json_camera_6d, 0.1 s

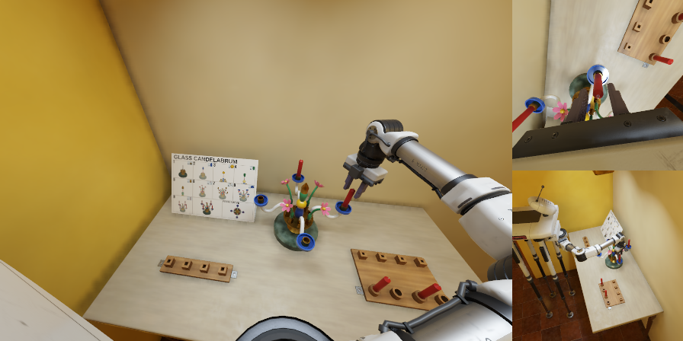R 339 70 602, -3 78 62, 41 57 -71, 36. Base. Camera 1484, 0 -79 -62
{"arm": {"position": [0.339, 0.070, 0.602], "rotation": [0.910, -0.236, 0.340, 0.413, 0.575, -0.707], "gripper": 0.036}, "base": [0.000, 0.000, 0.000]}

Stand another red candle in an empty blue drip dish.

{"arm": {"position": [0.346, 0.048, 0.574], "rotation": [0.910, -0.237, 0.340, 0.414, 0.573, -0.707], "gripper": 0.045}, "base": [0.000, 0.000, 0.000]}
